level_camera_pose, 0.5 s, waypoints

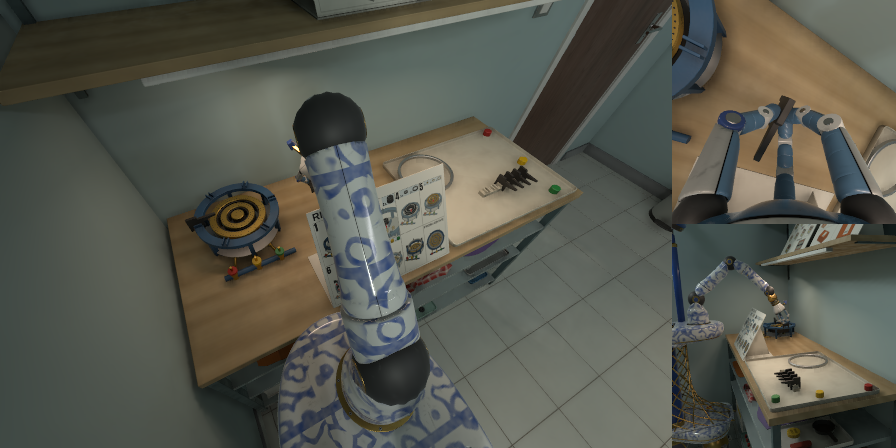R -81 645 689, -19 89 41, 90 0 43, 3, tips 0 -13 146, 5 5 144, -6 5 144. Base. Camera 1600, 0 79 61, 100 0 0
R480661422481589541590500543003t500500500i500500500m500500500 B500500500

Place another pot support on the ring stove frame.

R480661422480589541590500543006t500519488i483487485m516489487 B502531500
